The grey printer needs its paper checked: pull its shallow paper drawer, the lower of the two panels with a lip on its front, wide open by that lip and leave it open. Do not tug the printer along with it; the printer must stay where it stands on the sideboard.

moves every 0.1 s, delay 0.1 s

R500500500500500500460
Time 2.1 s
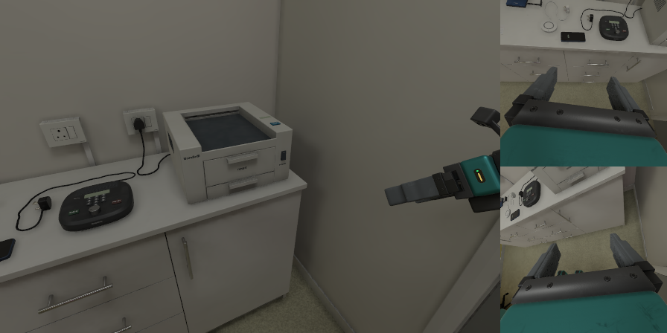C531 R566569334443567549581534548094e614572247 L376561265475562575595503530094e392579172

R496506502500501502460
R491516506501504506460
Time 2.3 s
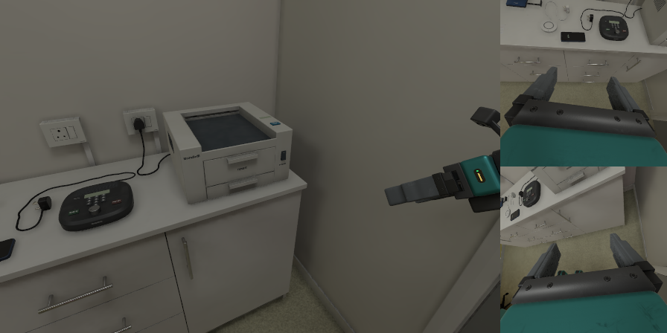C531 R566570334443566549581534548094e614573247 L376561265475562575595503530094e392579172

R484527511502507510500
R477534516503509513500
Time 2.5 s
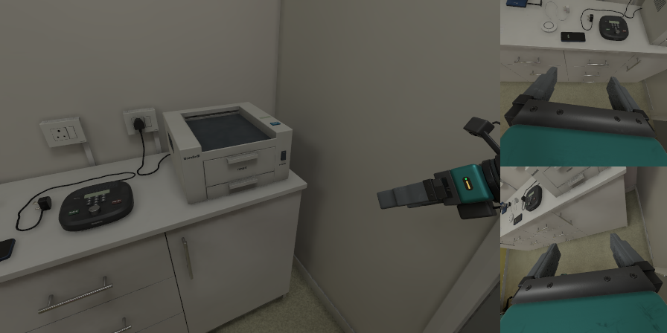C531 R564574336442563551581538545094e613574246 L376561265475562575595503530094e392579172

R472535520503509515500
R470533522502509516460
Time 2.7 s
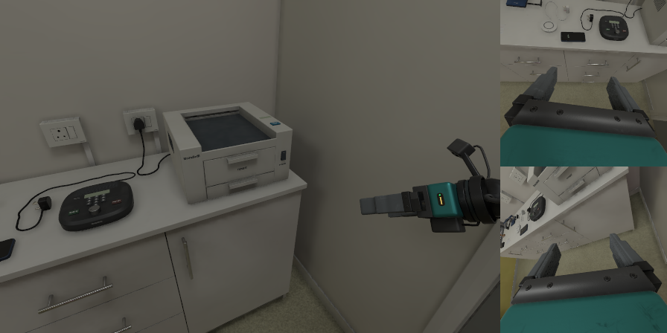C531 R558582339439555557579546541088e609579243 L376561265475562575595503530094e392579172

R469531525501509517460
R468528527501509517460
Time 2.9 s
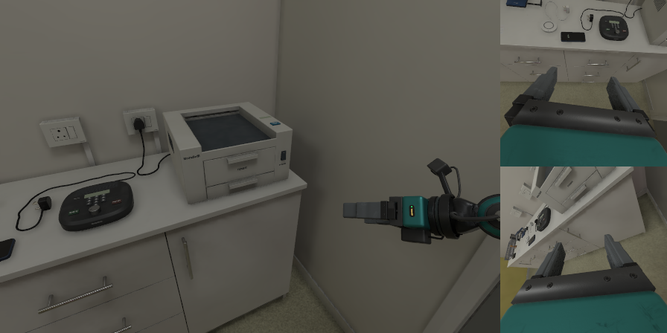C531 R551589344437547561575555536070e605585243 L376561265475562575595503530094e392579172

R466524530500509517500
R465521532499509517500
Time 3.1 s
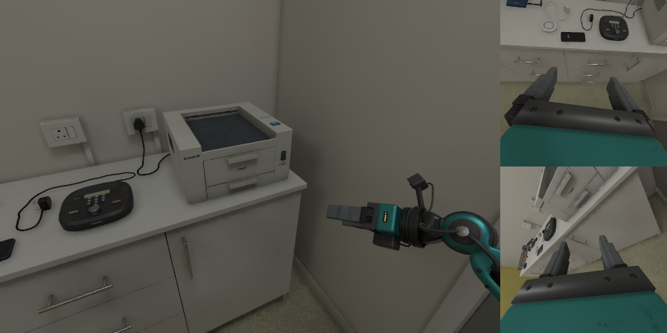C531 R544595351435538566570564531052e599591245 L376561265475562575595503530094e392579172

R465519534497508517500
R465517535496507517500
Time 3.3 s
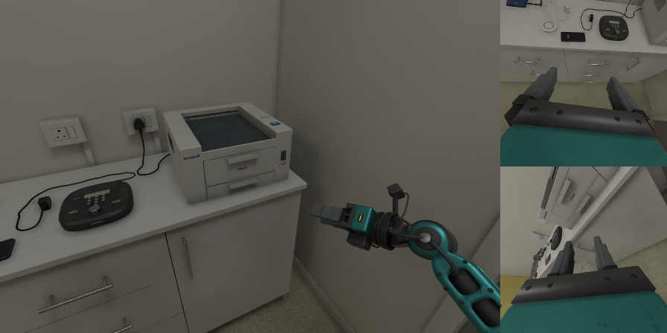C531 R535600360435529570561575525035e588599251 L376561265475562575595503530094e392579172

R464514537496508516500
R464513539495508516500
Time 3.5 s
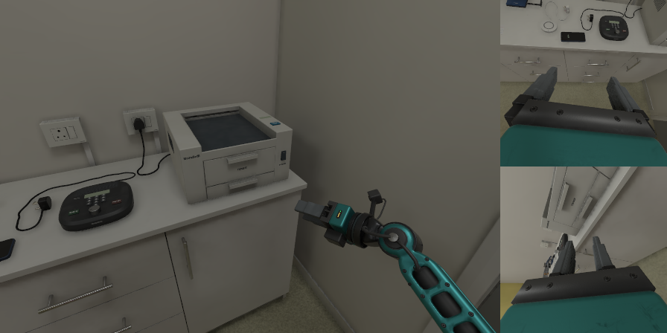C531 R529603366435524572554581521035e584601254 L376561265475562575595503530094e392579172

R465512540494507516500
R467511541493507516500
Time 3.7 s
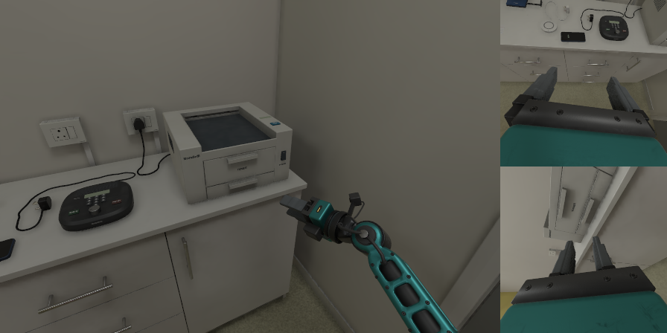C531 R521605374437519575545588515035e575605261 L376561265475562575595503530094e392579172

R468509542492507515500
R469509542490507514500
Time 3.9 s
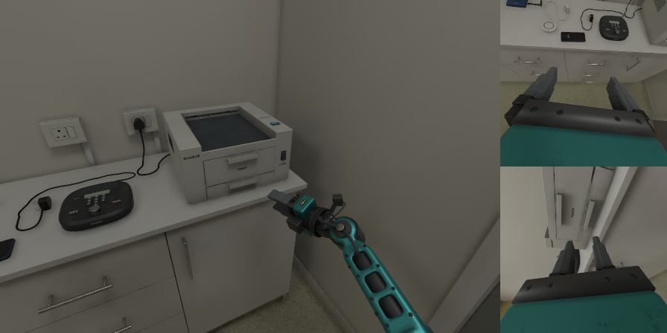C531 R513608383438516577534594508035e566606268 L376561265475562575595503530094e392579172

R472510541490507514500
R476510538490507513500
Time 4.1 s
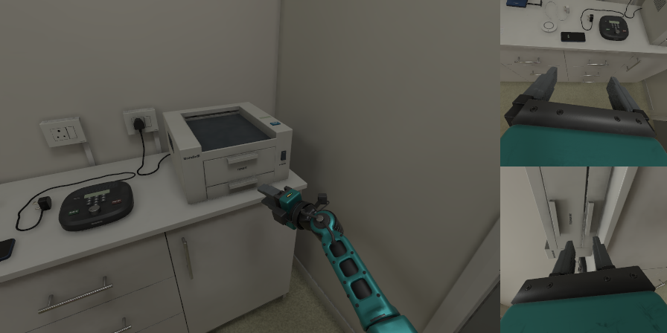C531 R507610393441515579524597500035e557606275 L376561265475562575595503530094e392579172

R482509531491506510500
R488507523492504507500
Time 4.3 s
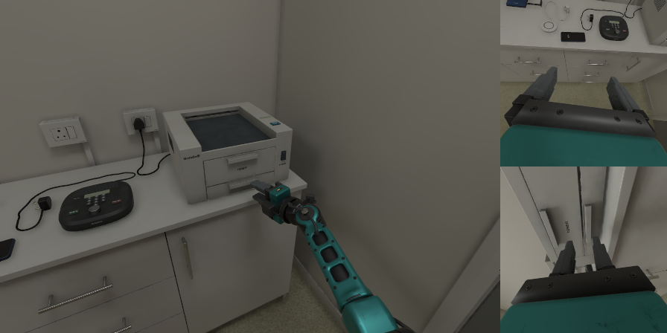C531 R501612402443516581514599491035e547602285 L376561265475562575595503530094e392579172

R493505515495503504500
hold
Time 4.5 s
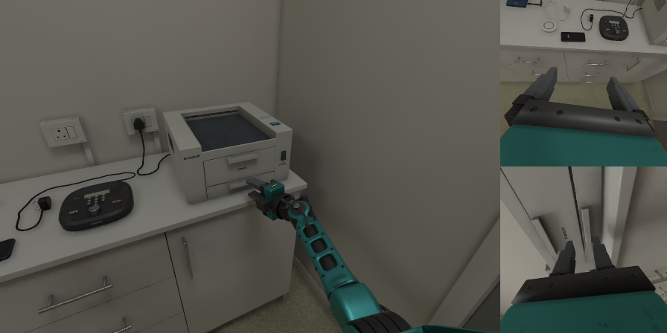C531 R500613405444517581510599487035e545601287 L376561265475562575595503530094e392579172

hold
R501500500
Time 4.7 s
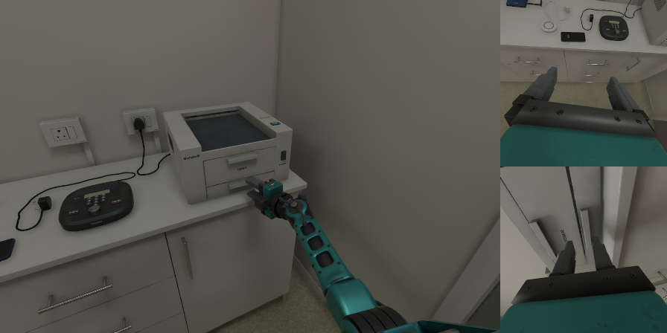C531 R499613406445517582510599486035e544600289 L376561265475562575595503530094e392579172

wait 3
R501500501
hold
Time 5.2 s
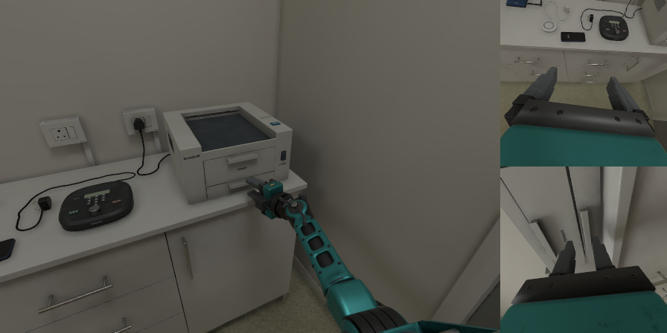C531 R499613406445517582510599486035e544600289 L376561265475562575595503530094e392579172

hold
R499501501
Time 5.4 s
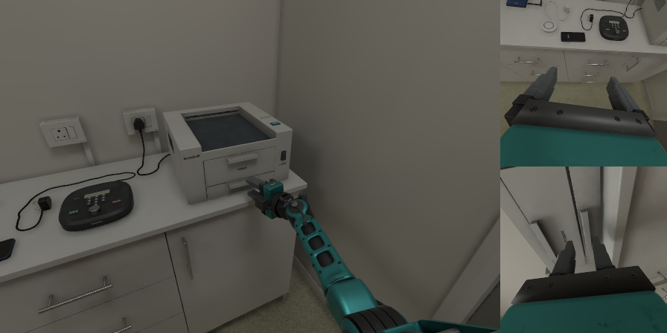C531 R500613406445517582510599486035e544600289 L376561265475562575595503530094e392579172

R496504507
R492508515
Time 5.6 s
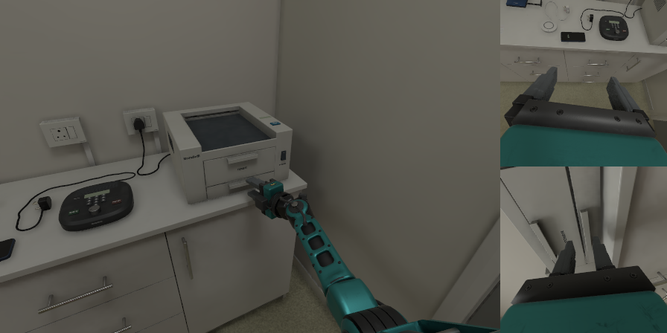C531 R499614406445517582510599486035e543599290 L376561265475562575595503530094e392579172

R489509519
R489507518499500500500
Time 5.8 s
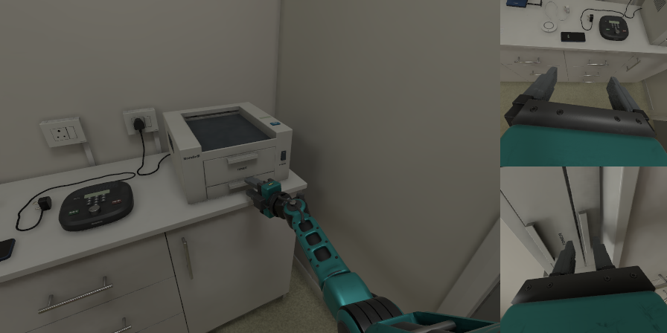C531 R498615409445517582510599486035e542597293 L376561265475562575595503530094e392579172

R491505513
R494503509
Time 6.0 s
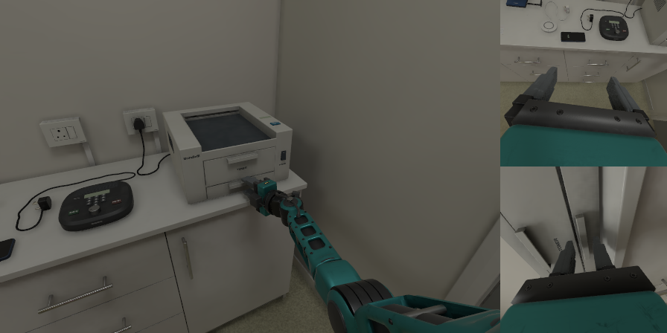C531 R495617413445517582510598486035e539593297 L376561265475562575595503530094e392579172

R496502504
R499500502
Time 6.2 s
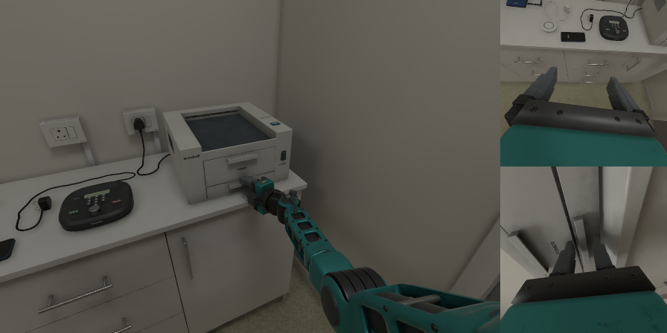C531 R494618415445518582510598485035e537591300 L376561265475562575595503530094e392579172

hold
hold
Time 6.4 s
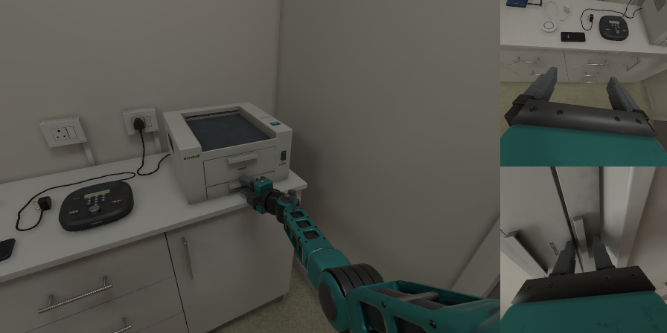C531 R493618415445518582510598485035e537590300 L376561265475562575595503530094e392579172

R500500500500500500465
hold
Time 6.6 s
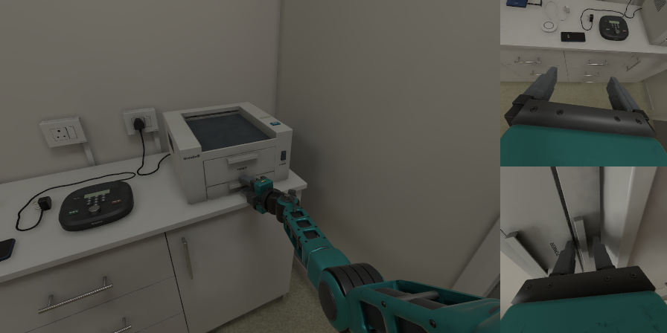C531 R494617416445518582510598485035e537590301 L376561265475562575595503530094e392579172

hold
hold
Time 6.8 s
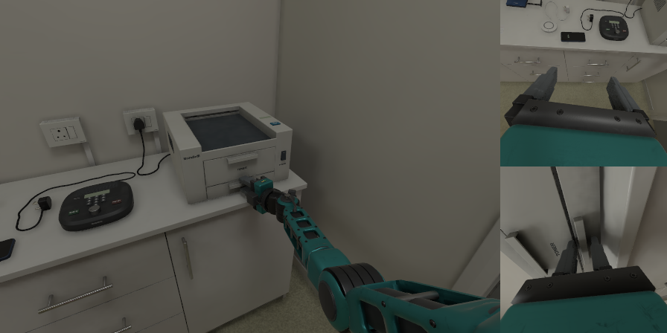C531 R494618416445518582510598485020e537590301 L376561265475562575595503530094e392579172

hold
hold
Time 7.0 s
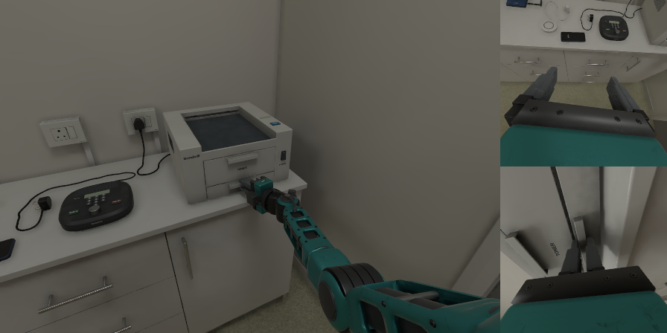C531 R494618416445518582510598485015e537590301 L376561265475562575595503530094e392579172

R501500499
R502500496
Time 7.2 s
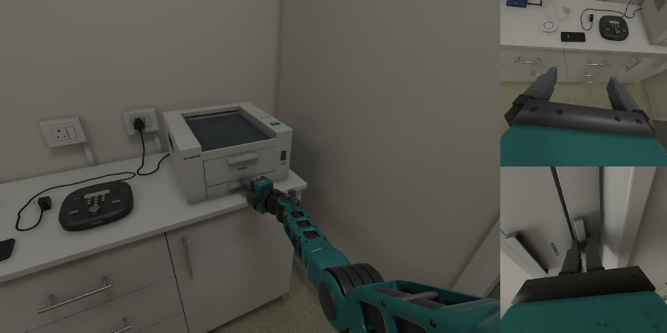C531 R494617416445517582509598485014e537590300 L376561265475562575595503530094e392579172

R505500491
R509500482
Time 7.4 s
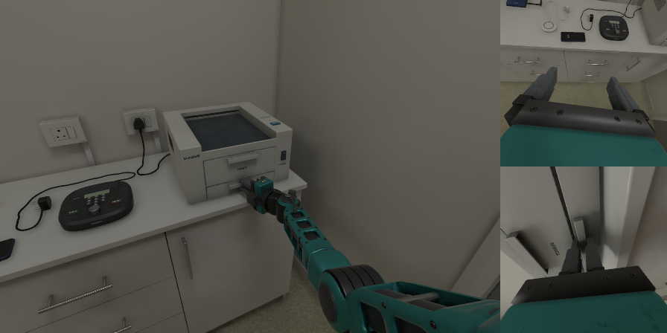C531 R494617415445517582509599485014e537591300 L376561265475562574595503530094e392579172

R512500474e514524471
R515500467
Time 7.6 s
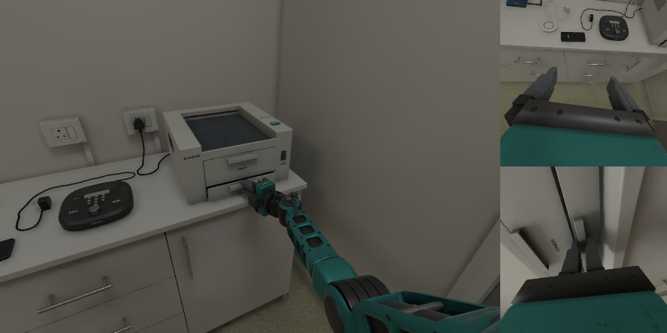C531 R496617410445517582509598485014e541597292 L376561265475562574595503530094e392579172

R518500461
R520500455
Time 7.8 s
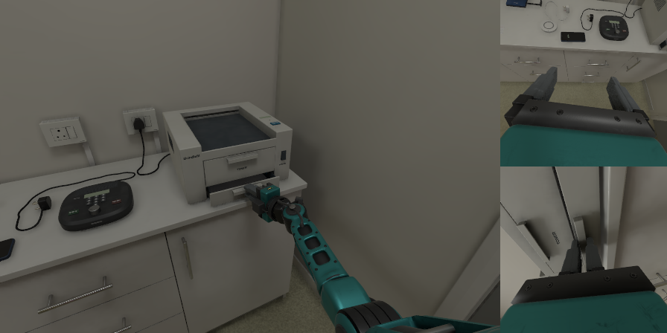C531 R498617404445517582509599485014e543600288 L376561265475562574595503530094e392579172

R522500452
R522500452
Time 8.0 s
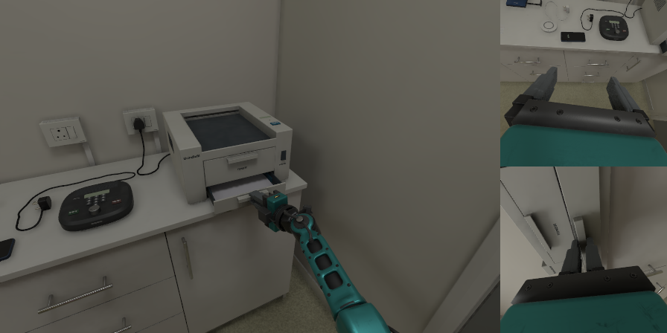C531 R503617395445517582509599485014e548605278 L376561265475562574595503530094e392579172

R522500452
R522501452
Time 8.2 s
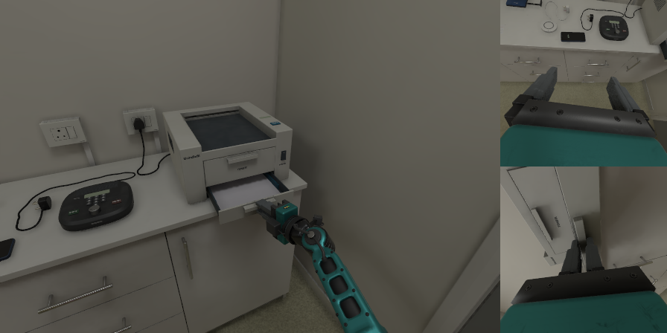C531 R509617382445517582509599485014e554609262 L376561265475562574595503530094e392579172

R522501452
R520501456
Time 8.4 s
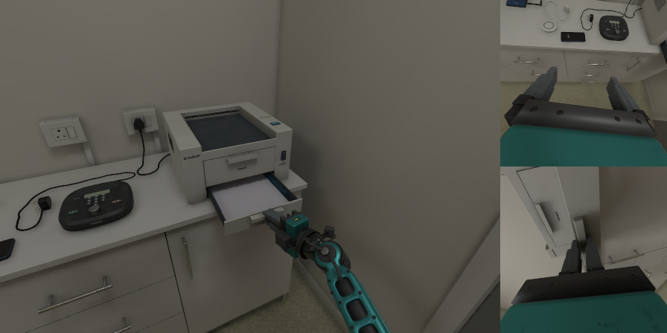C531 R512617374445517582509599485014e556610256 L376561265475562574595503530094e392579172

R518500460
R515500467
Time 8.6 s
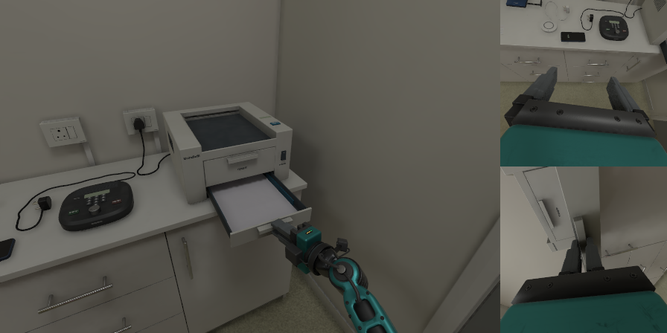C531 R517617364445517582509599486014e560610246 L376561265475562575595503530094e392579172

R512500474
R508500482
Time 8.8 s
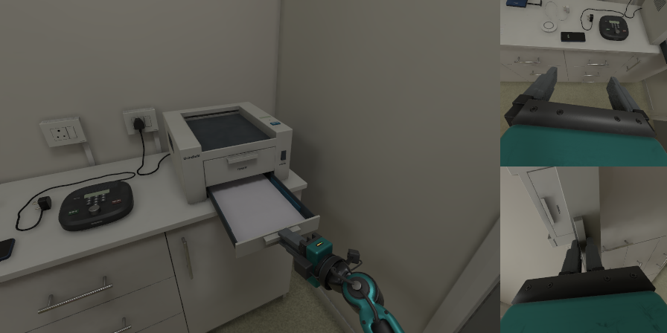C531 R520617356445517582509599486014e563608239 L376561265475562575595503530094e392579172

R505500488
R503500494
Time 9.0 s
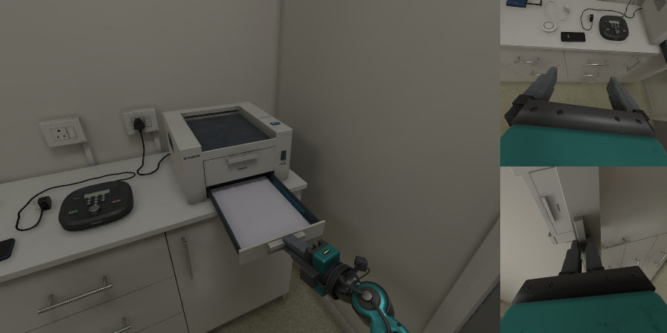C531 R522617352445517582509599486014e565607234 L376561265475562574595503530094e392579172

hold
hold
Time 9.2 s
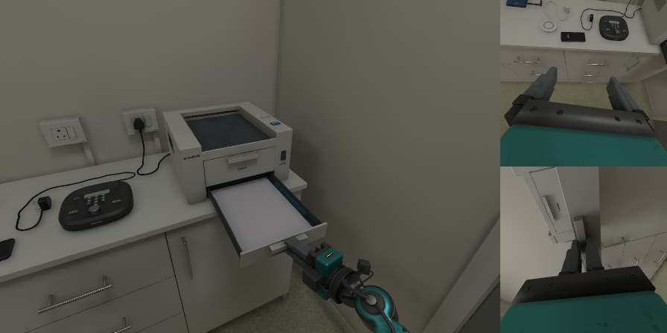C531 R522617350445517582509599486014e566607233 L376561265475562575595503530094e392579172

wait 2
R501500499500500499540
R501500498500500499540
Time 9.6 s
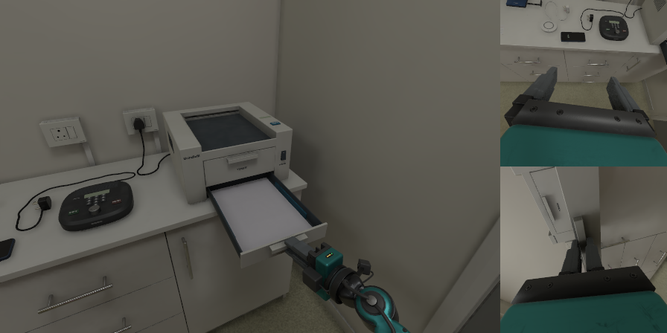C531 R522617350445517582509599486014e566607233 L376561265475562575595503530094e392579172

R502500497500500499540
R502500497499500499540
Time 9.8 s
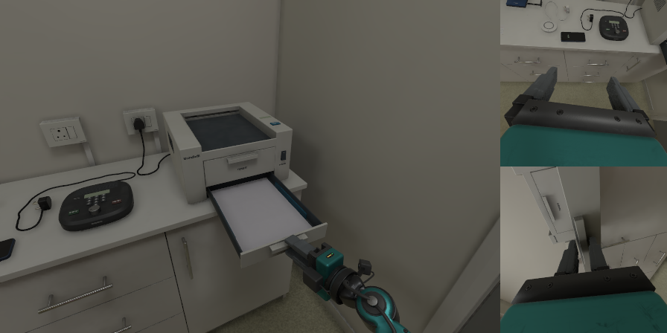C531 R523617350445517582509599486028e566607233 L376561265475562575595503530094e392579172

R505498493500500500540
R509495486500500500540
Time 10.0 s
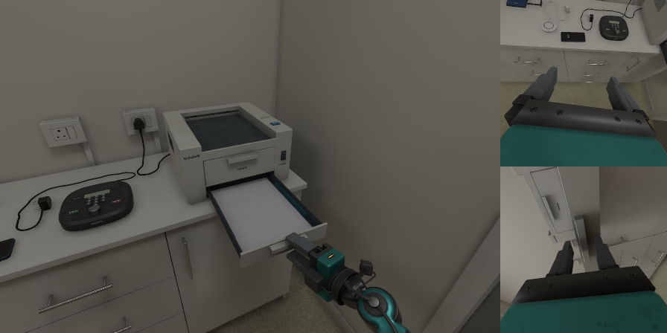C531 R523617349445517582510598485046e566606232 L376561265475562575595503530094e392579172

R514492479500500500540
R517490475500500500534
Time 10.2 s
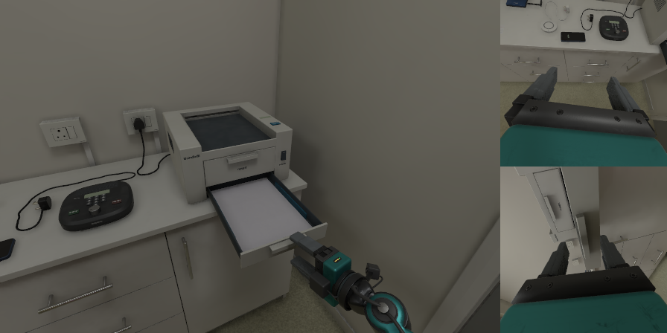C531 R527615344445517582510598485069e569604226 L376561265475562575595503530094e392579172

R515491478
R511493484
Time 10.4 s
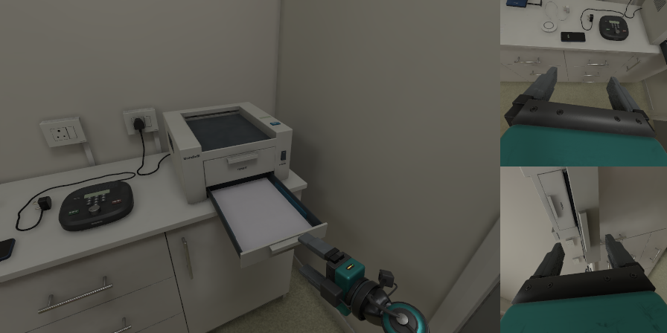C531 R530613340445518582510598485082e570602223 L376561265475562575595503530094e392579172

R506497491
hold
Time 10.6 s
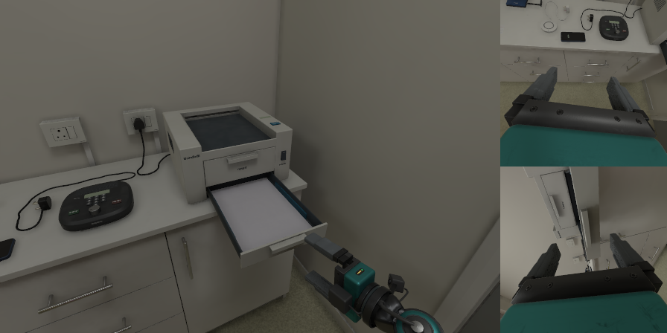C531 R532612337445517582510598485094e573600219 L376561265475562575595503530094e392579172

hold
hold
hold
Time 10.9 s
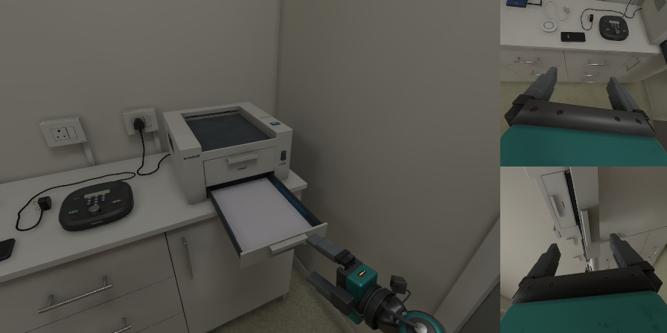C531 R532612337445517582510598486094e573600219 L376561265475562575595503530094e392579172

hold
hold
R499500500
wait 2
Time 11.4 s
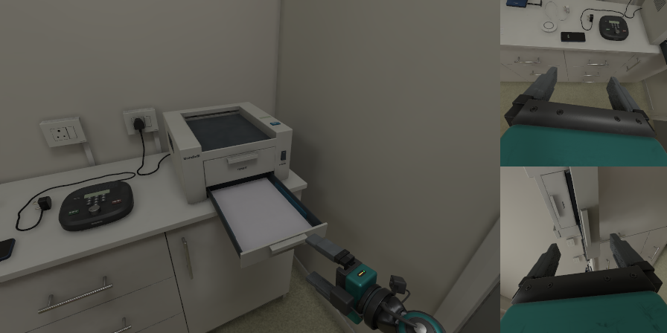C531 R531612337445517582510598485094e573600219 L376561265475562575595503530094e392579172

hold
hold
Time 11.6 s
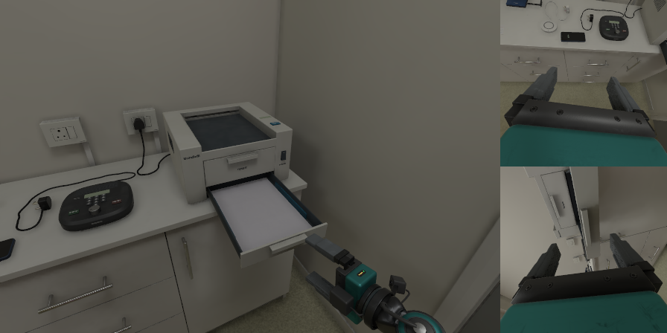C531 R531612337445517582510598486094e573600219 L376561265475562575595503530094e392579172

hold
hold
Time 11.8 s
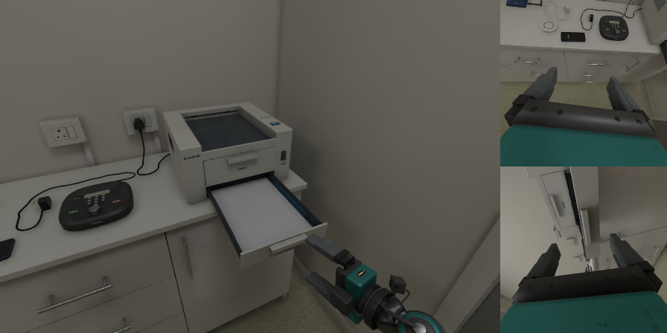C531 R531612337445517582510598486094e573600219 L376561265475562575595503530094e392579172

hold
hold
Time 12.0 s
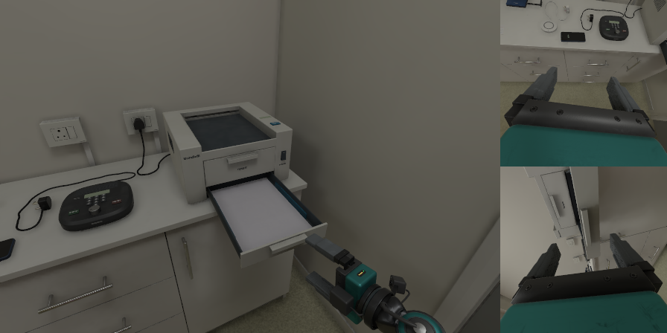C531 R531612337445517582510598486094e573600219 L376561265475562575595503530094e392579172

hold
hold
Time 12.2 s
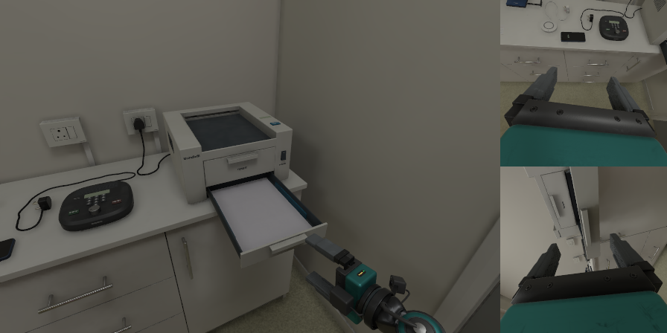C531 R531612337445517582510598486094e573600219 L376561265475562575595503530094e392579172

done
